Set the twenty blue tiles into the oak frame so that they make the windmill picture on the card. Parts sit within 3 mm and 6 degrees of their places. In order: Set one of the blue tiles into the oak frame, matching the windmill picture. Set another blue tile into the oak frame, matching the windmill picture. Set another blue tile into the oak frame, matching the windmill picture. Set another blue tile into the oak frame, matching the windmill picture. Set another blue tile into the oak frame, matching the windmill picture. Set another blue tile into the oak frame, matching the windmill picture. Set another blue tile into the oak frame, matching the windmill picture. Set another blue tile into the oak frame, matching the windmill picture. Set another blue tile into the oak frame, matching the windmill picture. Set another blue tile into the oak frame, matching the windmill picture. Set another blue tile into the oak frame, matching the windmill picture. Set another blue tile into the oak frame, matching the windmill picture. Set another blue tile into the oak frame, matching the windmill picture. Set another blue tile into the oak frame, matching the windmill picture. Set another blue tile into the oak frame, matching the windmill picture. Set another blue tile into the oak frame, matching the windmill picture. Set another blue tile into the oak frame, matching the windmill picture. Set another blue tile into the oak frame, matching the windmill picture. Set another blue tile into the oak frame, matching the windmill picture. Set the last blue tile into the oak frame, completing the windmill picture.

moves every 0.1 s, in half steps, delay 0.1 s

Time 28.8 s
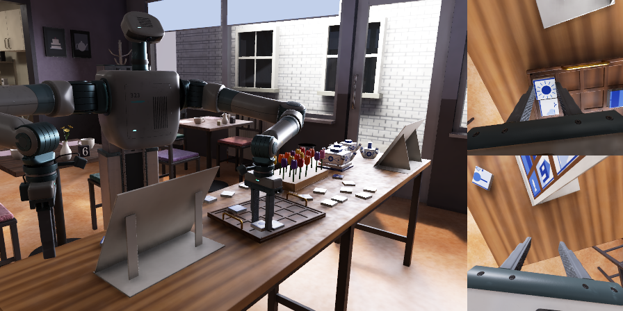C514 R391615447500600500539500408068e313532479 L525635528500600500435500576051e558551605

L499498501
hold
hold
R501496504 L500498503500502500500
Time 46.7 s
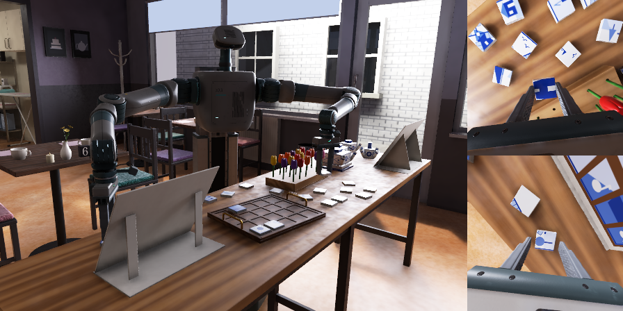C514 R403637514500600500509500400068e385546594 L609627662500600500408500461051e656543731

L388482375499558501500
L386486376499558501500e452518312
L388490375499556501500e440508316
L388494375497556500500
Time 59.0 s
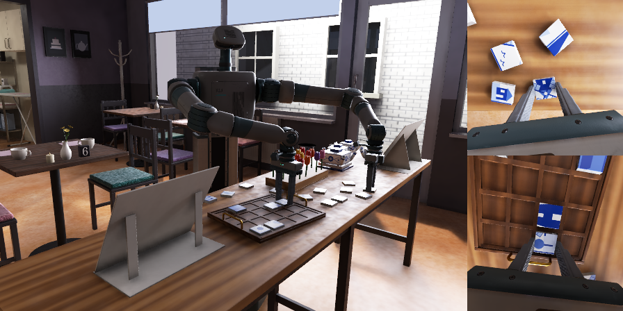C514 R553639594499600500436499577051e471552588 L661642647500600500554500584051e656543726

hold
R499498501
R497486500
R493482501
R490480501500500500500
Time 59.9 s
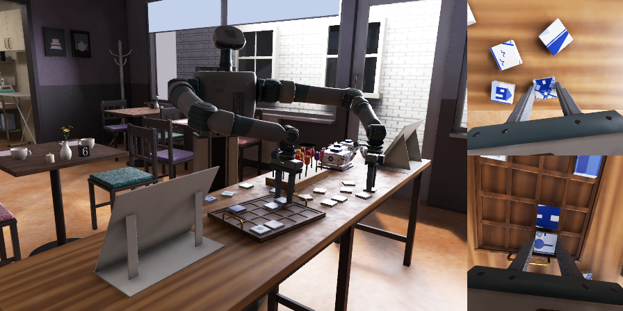C514 R552637594494600503436494577051e473551588 L661642647500600500554500584051e656543726

R508512503494500492500
R501514501489500477500
R500514503491500477500
hold
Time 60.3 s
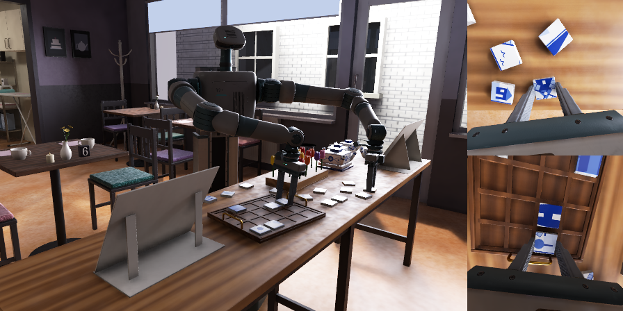C514 R553638594494600502436495577051e474552589 L661642647500600500554500584051e656543726

hold
hold
R503508503499500496500
hold
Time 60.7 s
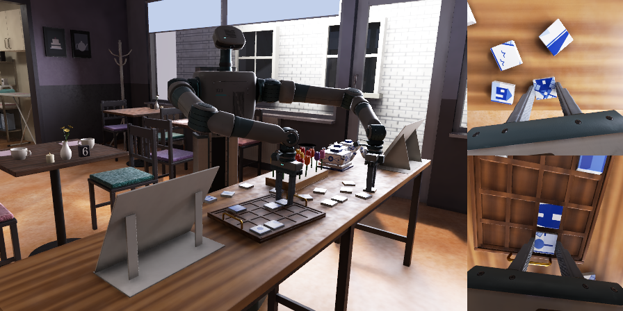C514 R553639594499600500436499577051e472552588 L661642647500600500554500584051e656543726

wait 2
R499496501
R497486500
R493482501
R489480503500500500500
R489494503506500514500
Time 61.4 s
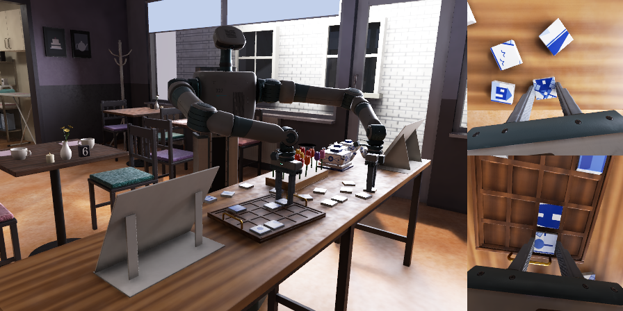C514 R553638594500600500436500577051e470552587 L661642647500600500554500584051e656543726

R494508500511500525500
R507512501
R513510501503500508500
R508512503494500489500e492502497
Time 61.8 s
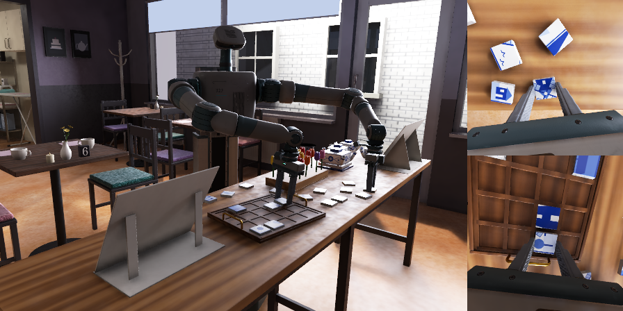C514 R552638594489599505437490577052e476552590 L661642647500600500554500584051e656543726

R501514501490500476500
R499514501491500477500
hold
hold
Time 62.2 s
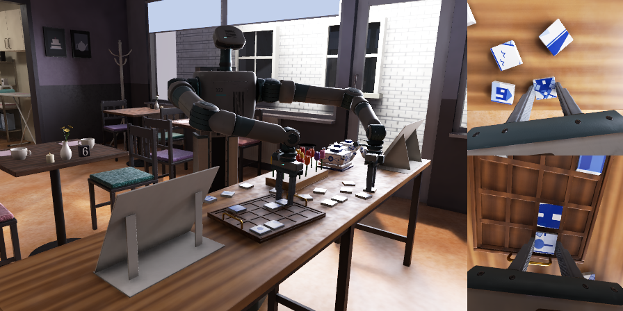C514 R553639594499600500436499577051e472551588 L661642647500600500554500584051e656543726

R500508503
hold
hold
R499496501
R497486500
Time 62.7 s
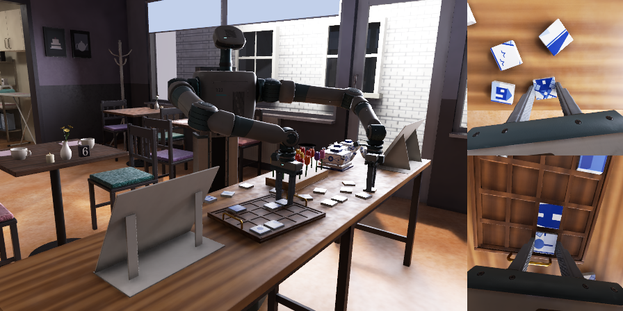C514 R553639594499600500436499577051e472551588 L661642647500600500554500584051e656543726

R493482501
R490480501500500500500
R489496500506500514500
R496508499511500523500
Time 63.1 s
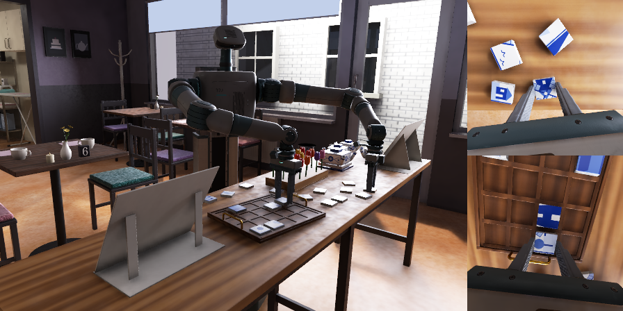C514 R552637594499600500436500577051e470550587 L661642647500600500554500584051e656543726

R506512500510500521500
R513508501503500508500
R508512503494500492500
R501516501490500476500
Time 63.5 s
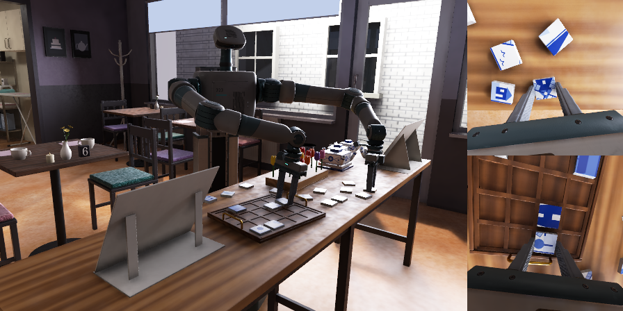C514 R553638594489599505436489576051e478551590 L661642647500600500554500584051e656543726

R500514500491500477500
hold
hold
R501508501
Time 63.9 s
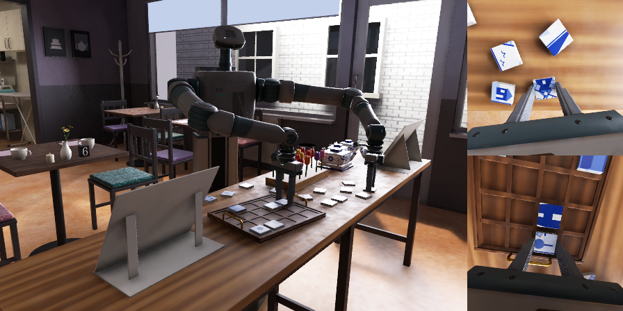C514 R553639594499600501436499577051e472551588 L661642647500600500554500584051e656543726

R501508501497500497500
hold
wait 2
R501508501497500497517
hold
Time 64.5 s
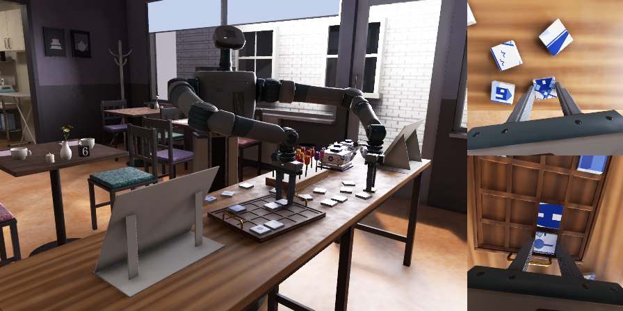C514 R553639594499600501436499577054e472551588 L661642647500600500554500584051e656543726

hold
hold
R497490500 L499486501
R497468500 L499466501
R486448503500488500500 L483448489
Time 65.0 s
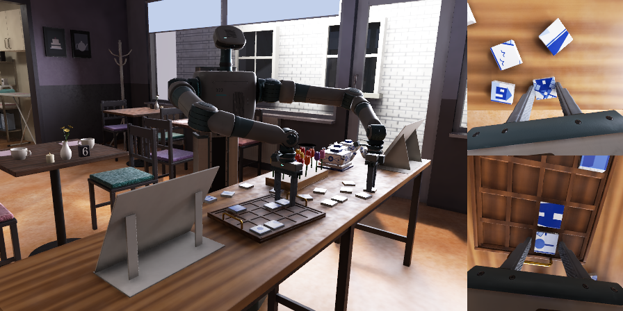C514 R554640594500600500436500577068e471552588 L661642647500600500554500584051e656543726

R468442507500468500500 L453440471499502499500
R445452513500440500500 L418444447499506499500e500488452
R425466516500416500500 L391452426500508500500e497492424
R412476517500400500500 L377464417501510499500e494494407
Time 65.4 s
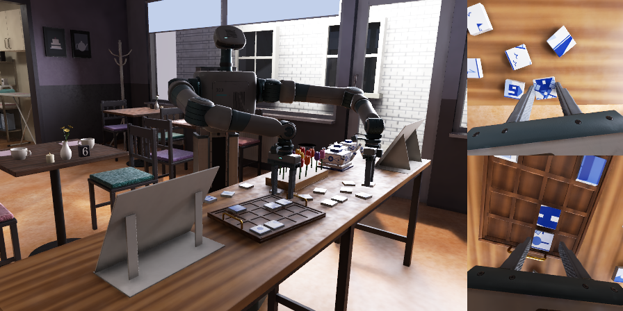C514 R550632595500600499425500566068e467546586 L656634643500600499555501583051e656541725

R405484519501392501500 L371472412500510500500e488500393
R405490522501390501500 L369478413500510500500
R405492522501390501500 L368480412500510500500
R405494522501390501500e421482489 L368482412500510500500
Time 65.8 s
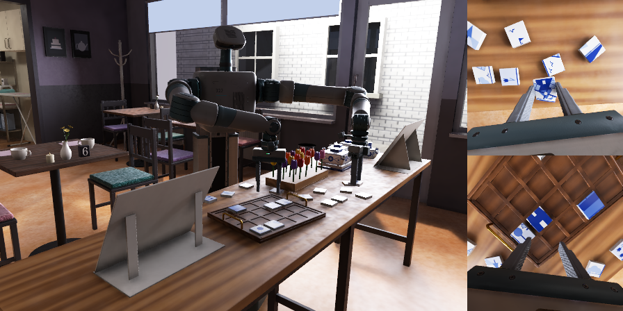C514 R535628598500600499401500511068e453542582 L635629628501600500560500580051e655540709

R403498522501390501500e421482492 L367486410499510501500
R401500520501390501500e421482495 L368488412499510501500
R404500520501390501500e424482498 L368490412499510501500
R404502520501390501500e421486500 L368492412500510500500
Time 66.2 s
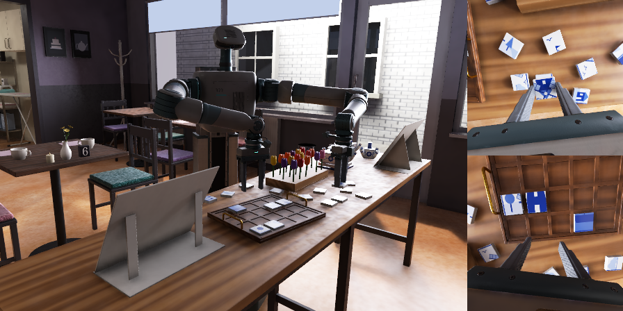C514 R519628601500600499414500449068e440539580 L613626613500600500564500577051e649541688

R404504520501390501500e424484503 L367494410500510500500
R403506522501390501500e421488506 L367498410500512500500
R404508520500390500500e421486509 L368500412499510501500
R405510522500390500500e421488512 L368502412497510500500
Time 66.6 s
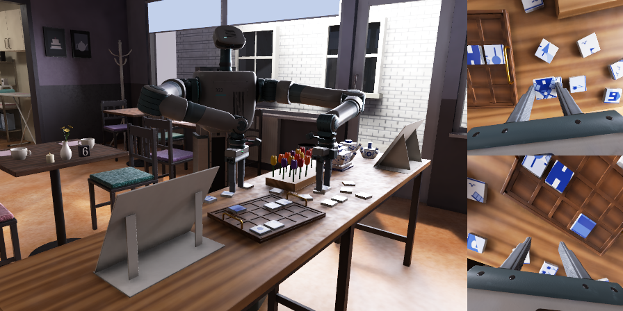C514 R503629605500600500462500407068e426536581 L590626598500600501569499573051e637542667

R405514522500388500500e422488513 L368506412497510500500
R407518523501388501500 L368514412497510500500
R408522522501390501500 L371522412499510501500
R421528517501400501500 L388534426499510501500e389528418
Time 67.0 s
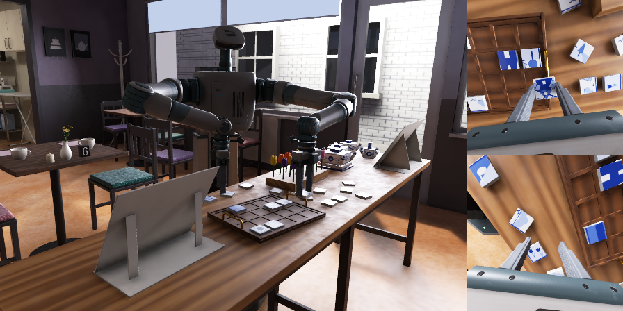C514 R487631608501600499527499404068e412533583 L568627583500600500573500568051e620544648

R442530513501416501500 L418540444497508500500e412524441
R466524509499442501500 L452538469497506500500e443524466
R484514507499468501500 L480524486
hold
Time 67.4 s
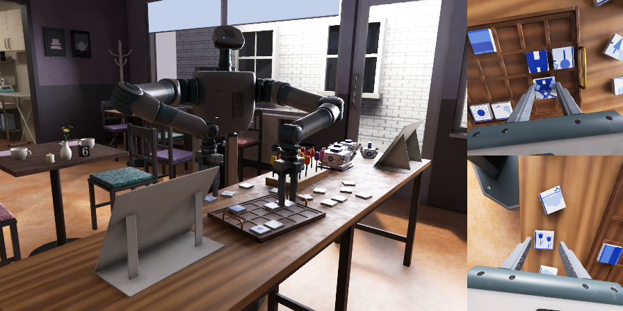C514 R476636610500600500571500430068e403534586 L552633572500600501576499564051e605548637

hold
hold
hold
hold
R503498503
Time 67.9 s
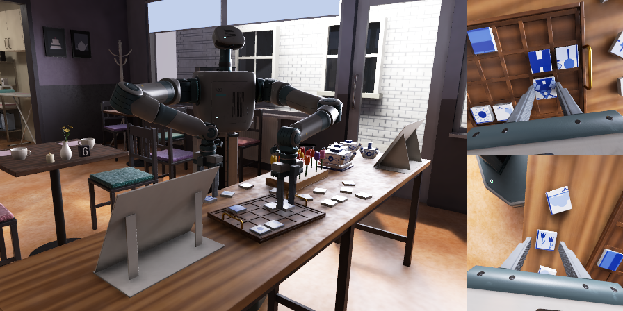C514 R475637610500600500575500434068e402534586 L551635571500600500577500564051e604550636

R506498503 L504498504
L506498506
hold
hold
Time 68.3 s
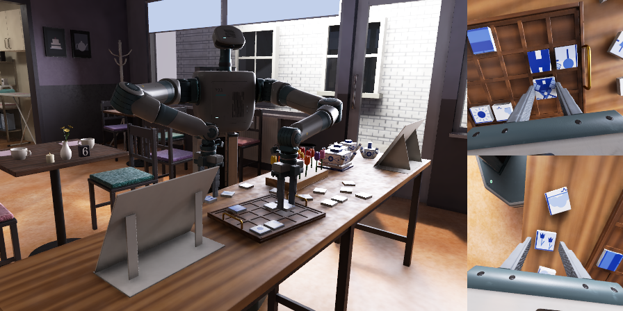C514 R476637611500600500575500434068e403534586 L552635571500600500577500564051e604550637

hold
R500520503 L497510500504500484500
R500538503 L494522500508500475500
R500538503 L486522500507500476500
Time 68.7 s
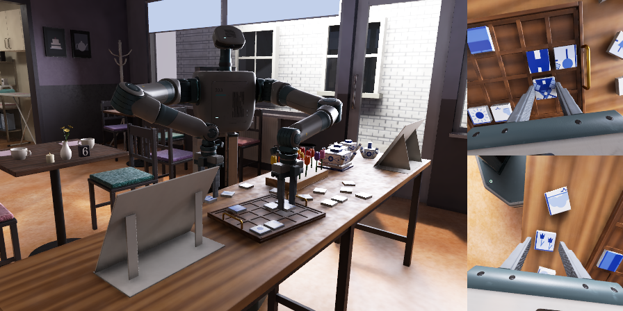C514 R476638611500600499575500434068e403535585 L552636571503600501577497564051e604550636

R500520500500500500474 L484514501503500489500
R501504501e506496497 L490508504496500510500
Re504496499 L497510506493500524500
L499510504493500524500
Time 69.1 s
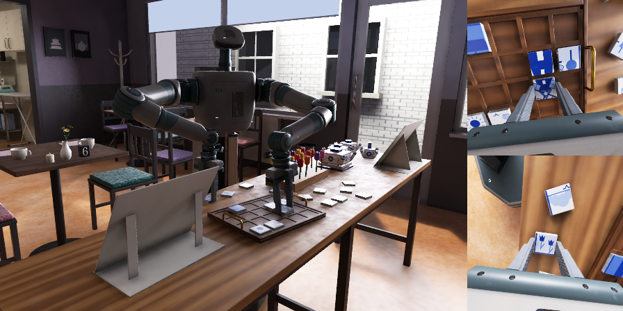C514 R476643610500600500575500434051e404538585 L550638571509600502576492564051e597550633

hold
hold
hold
hold
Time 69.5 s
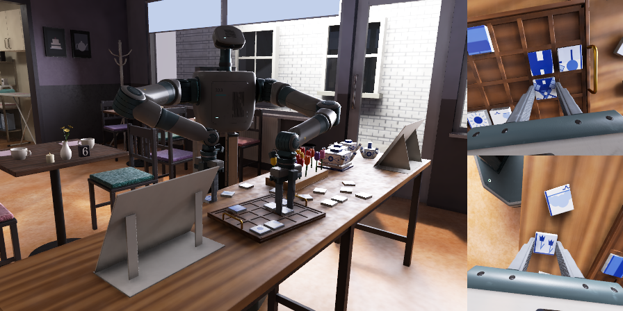C514 R476642611500600500575500434051e404538585 L550639571500600500577500564051e602552636

hold
L497504503500500500517
hold
L500500503
hold
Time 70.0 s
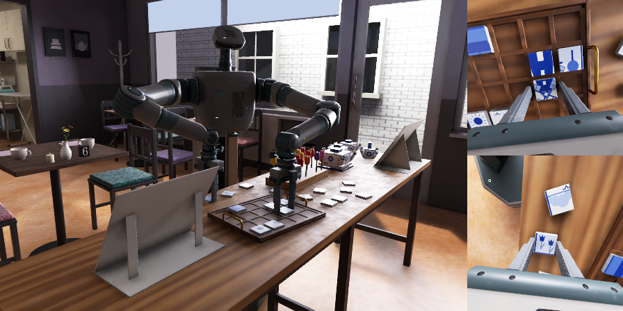C514 R476642611500600500575500434051e404538585 L550640571500600500577499564068e602553636

R500486503 L500488503
R500466503 L500464503
R516448501500510500500 L516444513499490501500
R541438501500528500500e531464491 L543436531499472501500e551462525
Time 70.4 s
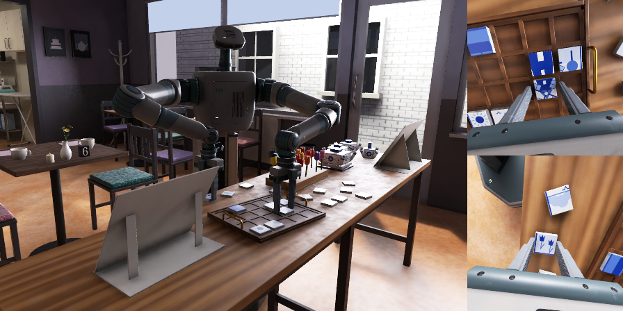C514 R476640611500600500575500433051e404537585 L550637571500600500577500564068e602552636

R575442498500552500500 L579448553500448500500
R605454497500572500500 L608462570500428500500
R623468495500586500500e613502477 L625478581500414500500
R630478497500592500500e623510481 L631488587501408501500
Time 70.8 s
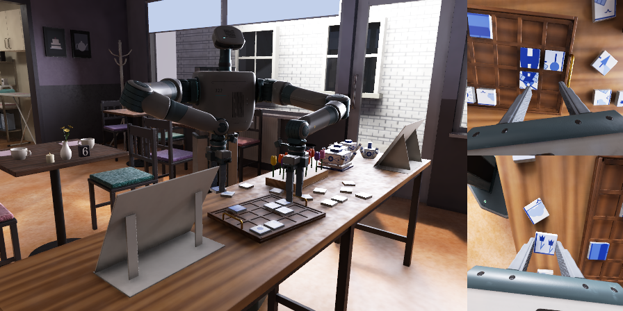C514 R488631610500600500551500414051e412532583 L563629580500600499554500584068e614546643

R633484497499594499500e626510487 L631496590501406501500
R633490497499596499500 L631500590501406501500
R633494497499596499500 L629506588503406500500e583498607
R633500497499596499500 L631510587503406500500
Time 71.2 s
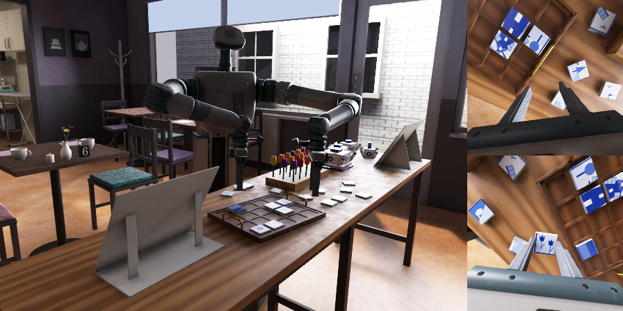C514 R511628609499600500498500400051e433534580 L585628594500600499502501600068e632545661

R632508495499596499500 L628518587501406499500
R630516494499596499500 L626526586500406500500
R615524495499586499500 L611532576500414500500
R583532495497572497500 L584538558500428500500
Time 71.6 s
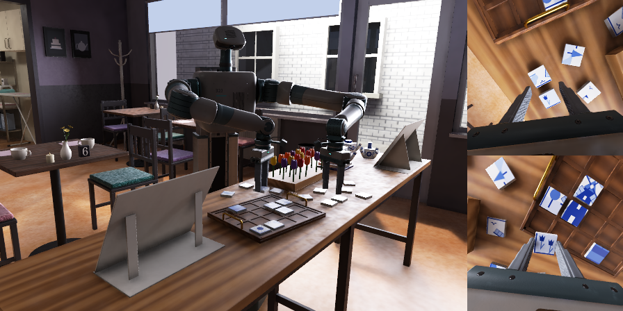C514 R534630608499600501444500417051e454539582 L607632608500600499449501586068e645546680

R549530498497550497500 L550532535501450499500
L521520515
L506506506501490499500
hold
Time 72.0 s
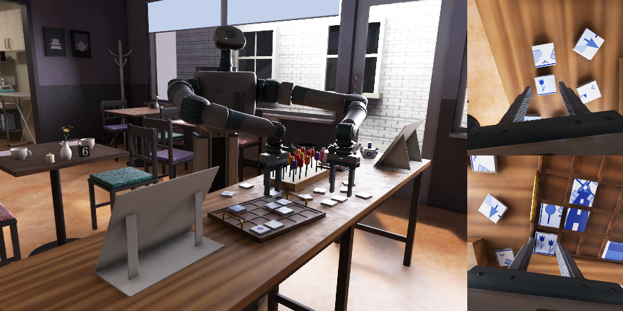C514 R543635607500600500424500436051e464544584 L616637614500600500427500568068e649548690

hold
hold
hold
hold
R496498499 L494496500
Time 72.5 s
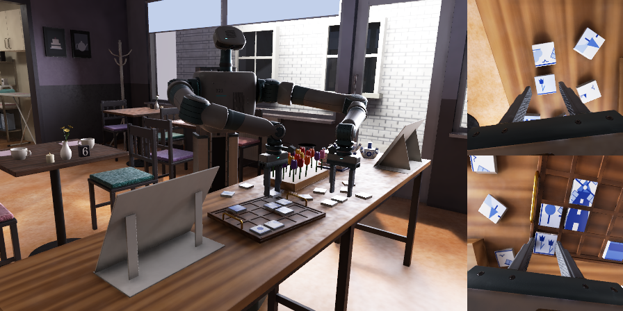C514 R543635607500600500424500435051e464544584 L617637615500600500426500568068e649549691

R494498500 L493496499
R494498500
hold
hold
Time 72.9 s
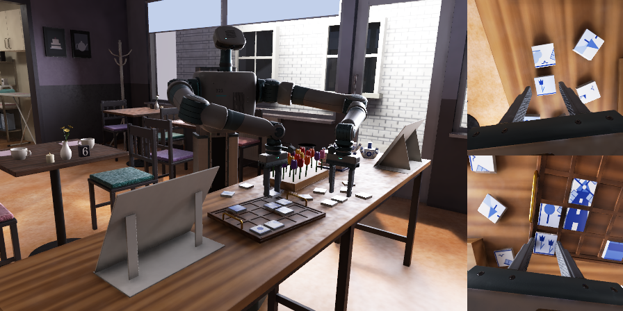C514 R542635607500600500424500435051e463544584 L616637614500600500427500568068e649549690

hold
R499512501513502493500 L499518501
R499522499524502487500 L497536500e493512487
R497524492523502489500 L496536501
R497516486510500496500 L497520500500500500474
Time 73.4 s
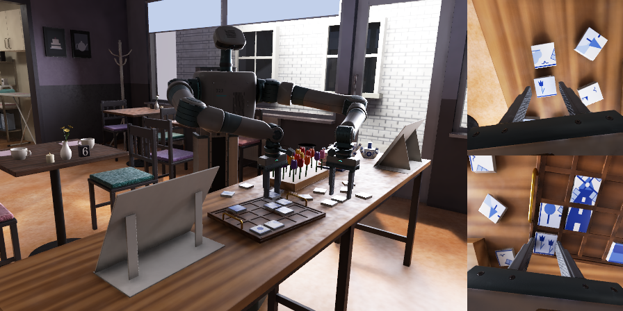C514 R542637607504600508423508436051e460547584 L616641614500600500427500568068e648550690

R500510492490500504500
R499510499477500511500
R499510499477500509500e542484508
hold
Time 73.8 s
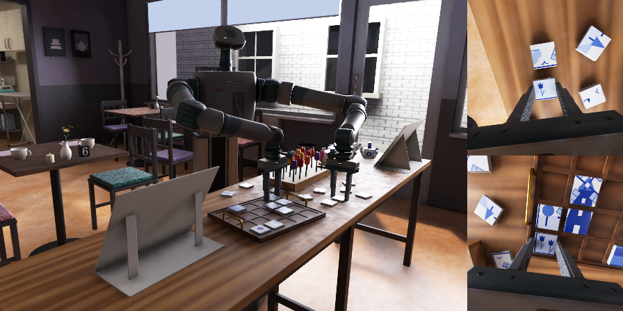C514 R542639606501600503423503436051e461549584 L616642614500600500426500568051e648550689

hold
R497502497500500500500
hold
hold
hold
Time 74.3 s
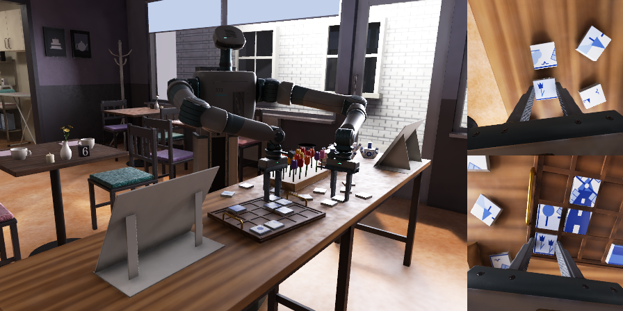C514 R542640606500600500423500436051e464547585 L616642614500600500427500568051e648550689

hold
R497504497499500499510
R497504497499500499503
R500494500 L497486500
R500478503 L499466501
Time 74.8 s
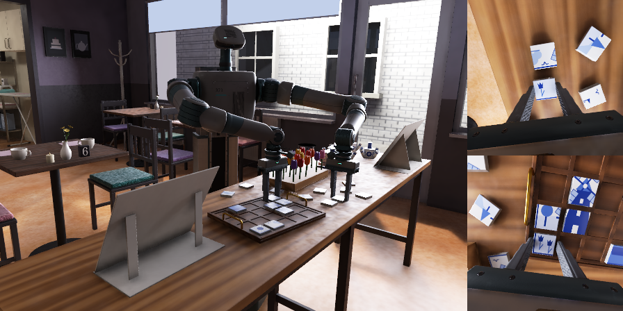C514 R542640605500600500423501436055e463547585 L616642614500600500427500568051e648550689

R499456501 L484444499500492500500
R497438503 L459428493500478500500
R477432497500500500500 L422428485500462500500
R442436488 L391440476500448500500
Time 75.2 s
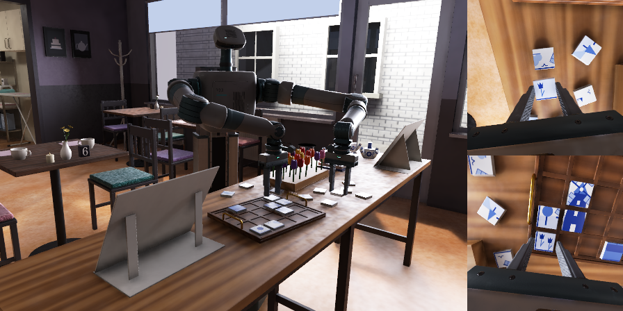C514 R542633606501600500423500436054e463543584 L612634613500600500422500562051e648547689

R399452476501500501514 L367458472500438500500
R365470468500502500500e371470479 L354472468500434500500e450504403
R346486465e351478485 L349482468500432500500e442508397
R337496465 L350488470500432500500e433510394
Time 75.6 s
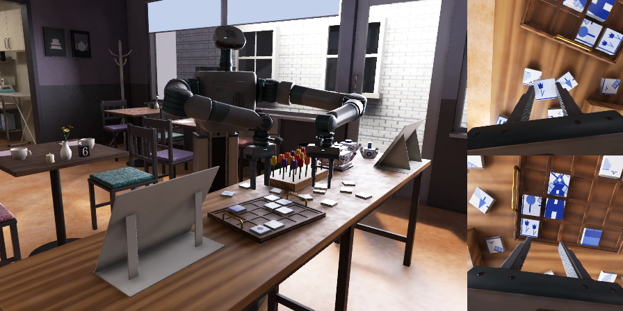C514 R526625601500600500423500436068e449537581 L591627608500600500405500532051e643547677

R336504467 L350494470500432500500
R336510467 L353500470500430500500
R336516464 L351506468500430503500
R337520463501502501500e340504539 L351510468499430501500
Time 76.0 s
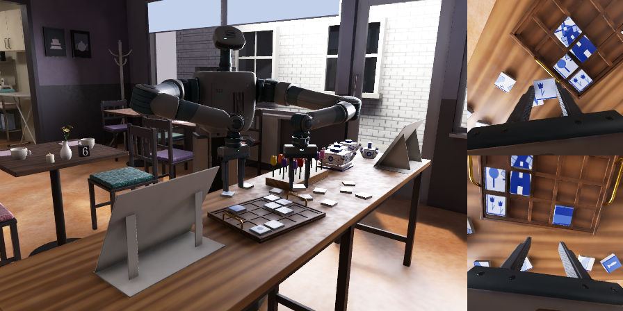C514 R498626595501600499423500437068e421535581 L566626603501600500400501492051e631549660

R340526465e349502547 L353516470499432501500
R341534467e357504556 L354524471499432501500
R360540471 L373534475499438501500
R394542479499502501500 L404536481499448501500
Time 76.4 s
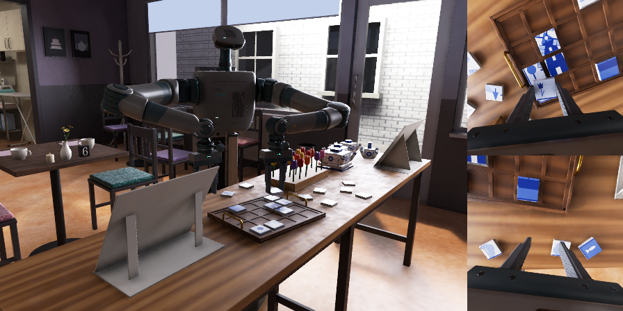C514 R471631589501600500422501437068e393536589 L541630598500600500412501453051e614555645

R433536488 L443532489499464501500
R470522496 L476520496499480501500
hold
hold
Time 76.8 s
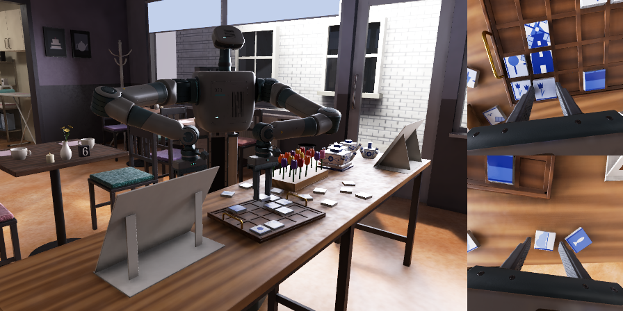C514 R460637587501600500422500438068e381538596 L531635596500600500423500436051e604561639

hold
hold
hold
hold
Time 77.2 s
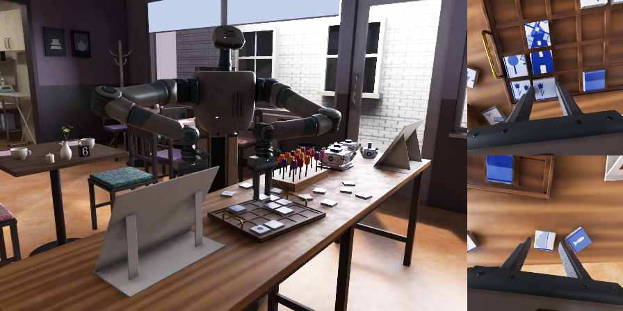C514 R459637587500600500422500438068e381538596 L531635595500600500423500436051e603561639

R506498503 L504498504
hold
R506498503
hold
hold
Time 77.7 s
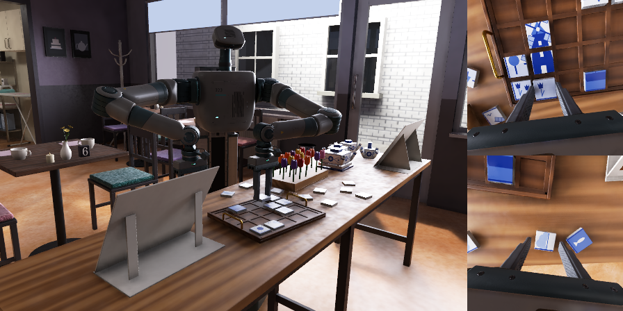C514 R460637587500600500422500438068e381539596 L531635596500600500423500436051e604561639

hold
R500518503 L500510500504500484500
R500536503500498500500 L500522497508500475500
R500538503 L493522499507500476500
R499522501500500500474 L487514501501500490500
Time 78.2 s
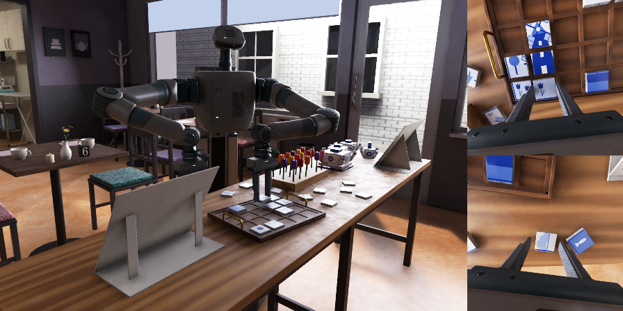C514 R460639587500600500422500438068e382540595 L531637596506600502423506436051e600561637

R500504503500500500500 L492508506496500510500
L496512507493500524500e544518529
L499512504494500525500
L500508503
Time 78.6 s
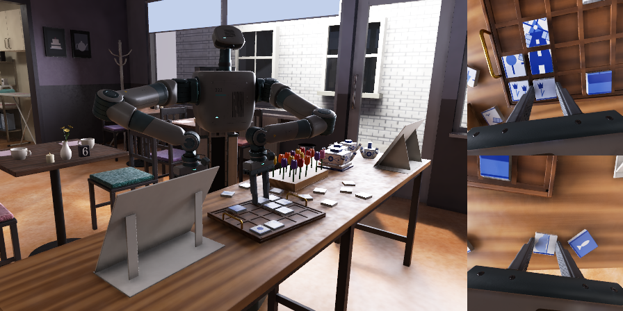C514 R460642587500600500422500437051e382542595 L530639596506600501423506436051e599562637

L500504503
hold
hold
hold
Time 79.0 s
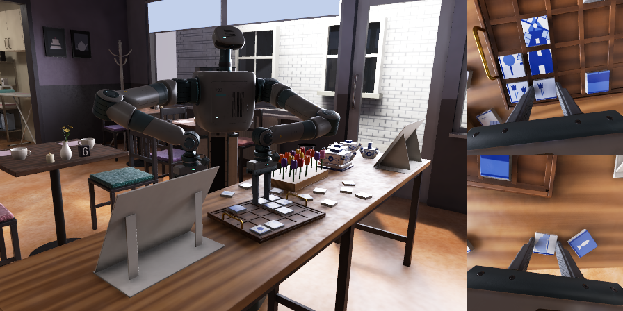C514 R460642587500600500422500437051e382542595 L530639596500600500423500436051e602563639

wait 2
L500504503500500500510
L500504503500500500503
R501486501 L500494503
R503466503 L501476504
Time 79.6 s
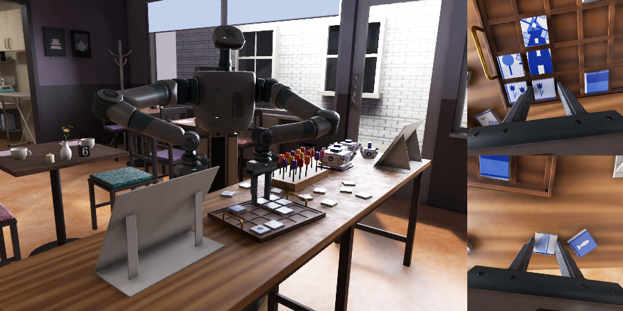C514 R460642587500600500422500437051e382542595 L530640595500600500423500436055e602563639

R516448501500506500500e510472493 L501454501
R535444501500514500500 L500436503
R562452500500526500500 L517434514500502500500
R586462498500536500500 L550442532500508500500
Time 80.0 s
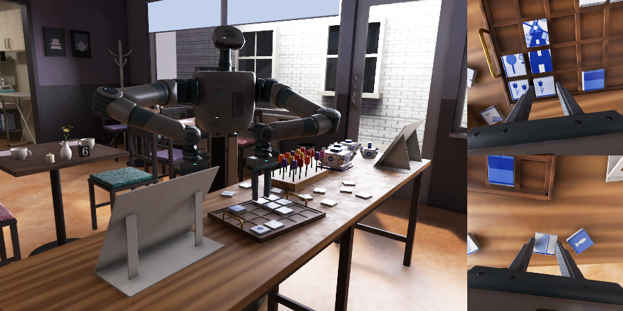C514 R462636587500600500420500440051e383538595 L530634596500600500423500436054e603560638

R602472497500542500500 L585456556500514500514
R610478497499546501500 L613470576500518500500e606472574
R612482498500546500500e609500461 L628482587500522500500e618474594
R610486499500548500500 L632490591501522499500
